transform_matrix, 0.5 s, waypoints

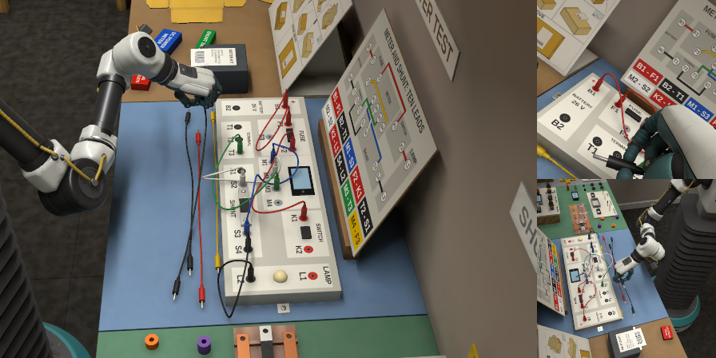R 428 -476 125, 15 -10 -98, 43 -89 16, 1, tips 18 35 106, 19 56 108, 6 45 63, -10 43 56, -22 42 51. Base. Camera -770 -922 1131, 70 17 -69, 27 -96 3
matrix: 0.891 0.426 0.154 0.428 0.444 -0.891 -0.101 -0.476 0.094 0.159 -0.983 0.125; gripper: 0.001; thumb: 0.018 0.035 0.106; index: 0.019 0.056 0.108; middle: 0.006 0.045 0.063; ring: -0.010 0.043 0.056; little: -0.022 0.042 0.051
base: 0.000 0.000 0.000

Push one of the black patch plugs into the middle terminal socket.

matrix: 0.837 0.519 -0.173 0.426 0.467 -0.842 -0.270 -0.537 -0.286 0.145 -0.947 0.113; gripper: 0.000; thumb: 0.020 0.050 0.098; index: 0.022 0.042 0.099; little: -0.022 0.042 0.050
